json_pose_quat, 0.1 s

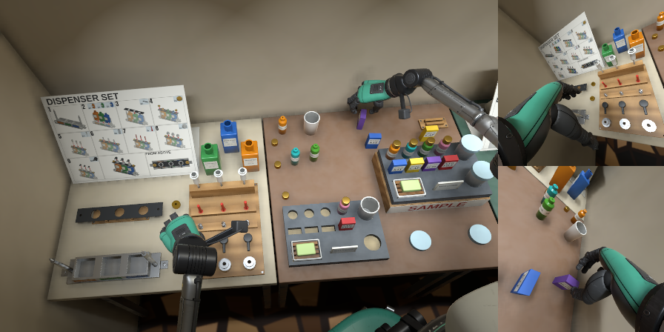R 684 -380 90, 15 -14 -98, 71 70 1, 37, tips 15 21 125, 24 73 125, 7 73 125, -10 41 66, -21 39 60. L 538 295 242, 1 1 -100, -100 0 -1, 96, tips 15 12 123, 21 -106 124, 4 -106 125, -13 -107 122, -28 -104 102. Base. Camera 216 294 1056, 45 -23 -87, -53 -84 -6
{"right": {"position": [0.684, -0.380, 0.090], "rotation": [0.096, 0.384, 0.918, -0.037], "gripper": 0.037, "thumb": [0.015, 0.021, 0.125], "index": [0.024, 0.073, 0.125], "middle": [0.007, 0.073, 0.125], "ring": [-0.010, 0.041, 0.066], "little": [-0.021, 0.039, 0.060]}, "left": {"position": [0.538, 0.295, 0.242], "rotation": [0.005, -0.707, 0.707, 0.000], "gripper": 0.096, "thumb": [0.015, 0.012, 0.123], "index": [0.021, -0.106, 0.124], "middle": [0.004, -0.106, 0.125], "ring": [-0.013, -0.107, 0.122], "little": [-0.028, -0.104, 0.102]}, "base": [0.000, 0.000, 0.000]}

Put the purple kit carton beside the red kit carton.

{"right": {"position": [0.683, -0.383, 0.080], "rotation": [0.097, 0.384, 0.918, -0.039], "gripper": 0.028, "thumb": [0.015, 0.026, 0.124], "index": [0.024, 0.069, 0.125], "middle": [0.007, 0.068, 0.125], "ring": [-0.010, 0.041, 0.067]}, "left": {"position": [0.538, 0.295, 0.241]}}
